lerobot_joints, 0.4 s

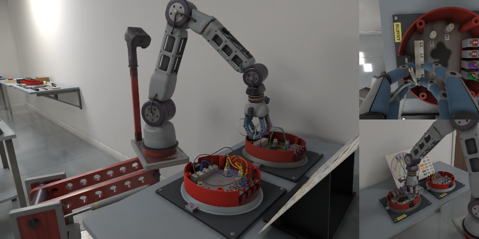R joints 46 12 123 15 43 11, 653 -283 82, 17 8 -98, 37 -93 -1, 16, tips 18 -16 147, 18 16 147, -18 6 146, -18 -8 144. Torso joints 285. Base. Camera 23 -1037 414, 34 90 -27, 93 -36 -2
{"j1.pos": 45.8, "j2.pos": 11.8, "j3.pos": 122.6, "j4.pos": 15.1, "j5.pos": 42.8, "j6.pos": 11.4, "grip.pos": 13, "thumb_x.pos": 18.1, "thumb_y.pos": -15.6, "thumb_z.pos": 146.8, "index_x.pos": 18.4, "index_y.pos": 16.2, "index_z.pos": 146.6, "middle_x.pos": -18.4, "middle_y.pos": 6.5, "middle_z.pos": 145.7, "ring_x.pos": -18.4, "ring_y.pos": -8.0, "ring_z.pos": 144.4, "t1.pos": 285.1, "forward.pos": 0.0, "left.pos": 0.0, "turn_left.pos": 0.0}

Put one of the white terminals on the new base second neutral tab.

{"j1.pos": 46.3, "j2.pos": 7.0, "j3.pos": 118.1, "j4.pos": 13.3, "j5.pos": 52.0, "j6.pos": 13.8, "grip.pos": 13, "thumb_x.pos": 18.0, "thumb_y.pos": -15.8, "thumb_z.pos": 146.8, "index_x.pos": 18.4, "index_y.pos": 16.6, "index_z.pos": 146.8, "middle_x.pos": -18.4, "middle_y.pos": -44.3, "middle_z.pos": 94.8, "ring_x.pos": -18.4, "ring_y.pos": 41.2, "ring_z.pos": 98.6, "t1.pos": 285.1, "forward.pos": 0.0, "left.pos": 0.0, "turn_left.pos": 0.0}
